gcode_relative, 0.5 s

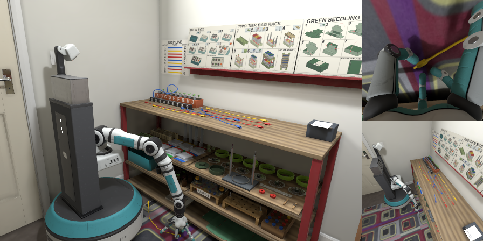R 335 -450 20, 0 0 -100, 90 43 0, 36, tips 0 -26 133, 112 -36 129, 15 21 133, -15 21 132, -109 -36 132. Base. Camera -622 -1312 1173, 71 65 -27, 68 -74 2

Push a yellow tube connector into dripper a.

G91 G1 X-0.8 Y-0.3 Z-0.7 A0.0 B0.0 C0.0 S27.9
M100 (thumb) 0.0 5.1 0.0
M100 (middle) -3.1 -4.3 -0.2
M100 (ring) 2.6 -4.0 0.3
